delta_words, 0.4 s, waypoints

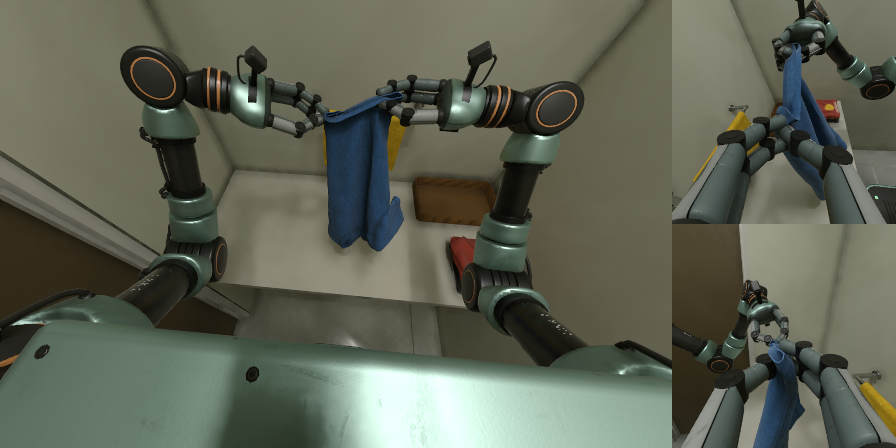R 84 206 380, -98 5 21, 20 -10 97, 0, tips 0 -6 146, 12 3 147, -12 6 148. L -33 241 390, 90 38 21, 8 33 -94, 0, tips 0 3 144, 12 -6 147, -12 2 142. Base. Head 5 57. Camera 790, 0 84 54, 100 0 0

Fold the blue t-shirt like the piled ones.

R right 4 up 1 near 5 tipaway 0t500532480i500476486m500473485 L right 4 up 2 near 5 tipaway 0t500473481i500525486m500512492
